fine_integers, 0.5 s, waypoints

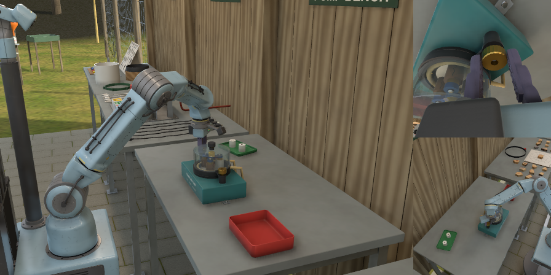R 550 206 114, 1 -1 -100, 63 78 0, 29. Base. Camera 91 -1230 671, 30 90 -32, 95 -32 -1
55044,20606,11445,10479,29540,-61,2880,0,0,0

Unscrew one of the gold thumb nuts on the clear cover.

55534,20291,11355,4301,31074,-55,4381,3,1,1
